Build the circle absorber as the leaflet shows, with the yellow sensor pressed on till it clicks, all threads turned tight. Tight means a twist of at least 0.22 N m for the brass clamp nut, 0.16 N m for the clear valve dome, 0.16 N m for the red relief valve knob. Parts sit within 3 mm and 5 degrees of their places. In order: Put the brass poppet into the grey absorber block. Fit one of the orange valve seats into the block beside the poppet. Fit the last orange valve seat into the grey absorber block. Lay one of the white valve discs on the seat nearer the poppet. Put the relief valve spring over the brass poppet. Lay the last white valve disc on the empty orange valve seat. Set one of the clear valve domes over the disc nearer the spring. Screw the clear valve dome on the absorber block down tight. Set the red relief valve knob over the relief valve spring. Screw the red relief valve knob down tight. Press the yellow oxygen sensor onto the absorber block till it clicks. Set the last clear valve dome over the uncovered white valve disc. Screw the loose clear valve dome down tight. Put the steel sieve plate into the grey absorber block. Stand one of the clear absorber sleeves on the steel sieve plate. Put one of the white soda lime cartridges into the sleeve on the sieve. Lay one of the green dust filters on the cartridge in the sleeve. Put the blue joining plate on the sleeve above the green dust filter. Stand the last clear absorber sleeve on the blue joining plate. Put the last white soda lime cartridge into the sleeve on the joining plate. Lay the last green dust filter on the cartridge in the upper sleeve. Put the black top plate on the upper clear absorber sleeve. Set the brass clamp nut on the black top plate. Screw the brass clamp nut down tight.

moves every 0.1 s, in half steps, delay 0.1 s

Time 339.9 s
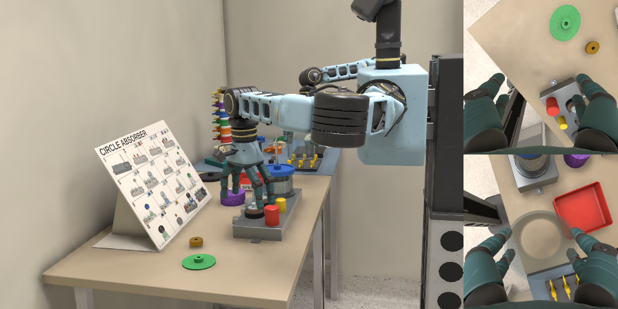C513 R554584655479593470417499555083t519451631i519550632m481549632r481450632e641531686 L502588518500600500434500575105t519560631i519439631m481440631r481560631e542534453

R459398416
R457400412e352554529 Le502500499
R455406406e331546516
R452410401498500501500e320524497
R451418395
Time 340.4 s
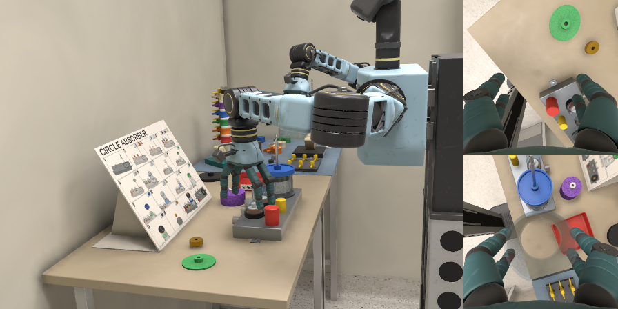C513 R545563638479593469417500555083t519451631i519550632m481549632r481450632e616541693 L502588518500600500434500575105t519560631i519439631m481440631r481560631e542534453

R450424391
R448438387
R448456387
R457504407
R469556433
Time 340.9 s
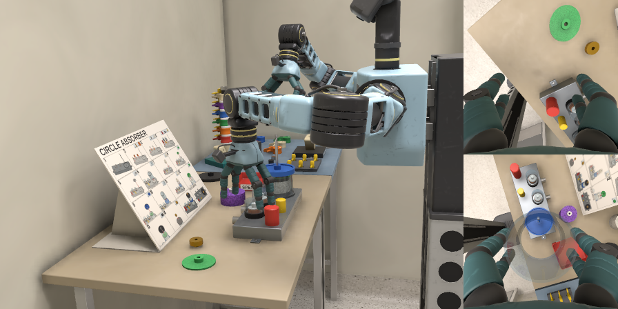C513 R533548616480593469417500555083t519451631i519550632m481549632r481450632e580539685 L502588518500600500434500575105t519560631i519439631m481440631r481560631e542534453

R485600463
R496622486
R502622499
R503610503498500501500
R505588502
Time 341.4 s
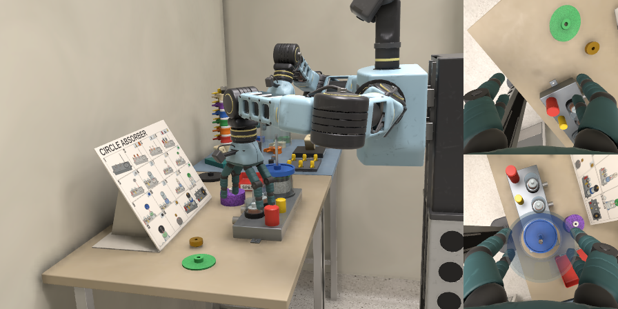C513 R529566607479593469417500556083t519451631i519550632m481549632r481450632e576547683 L502588518501600501434500575105t519560631i519439631m481440631r481560631e542534453

R504564500
R504538500
hold
hold
hold
